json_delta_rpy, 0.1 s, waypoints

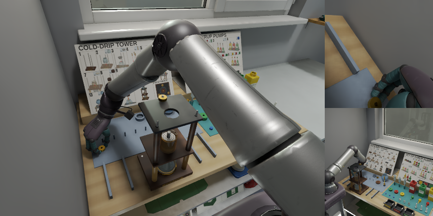R 575 237 820, 0 0 -100, -43 90 0, 20, tips 15 26 125, 24 61 126, 6 60 126, -10 40 66, -22 39 59. Base. Camera 93 226 1383, 69 -36 -63, -41 -91 6

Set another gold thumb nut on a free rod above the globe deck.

{"arm": {"position": {"x": 0.0, "y": 0.3, "z": -0.4}, "grip": 0.04, "thumb": {"thumb_x": 2.0, "thumb_y": 14.0, "thumb_z": -3.0}, "index": {"index_x": -1.0, "index_y": -6.0, "index_z": -2.0}, "middle": {"middle_x": 0.0, "middle_y": -4.0, "middle_z": -2.0}, "ring": {"ring_x": 0.0, "ring_y": 0.0, "ring_z": -3.0}, "little": {"little_x": 0.0, "little_y": 0.0, "little_z": -2.0}}, "base": {"forward": -0.5, "left": -0.4, "turn_left": 0.0}}
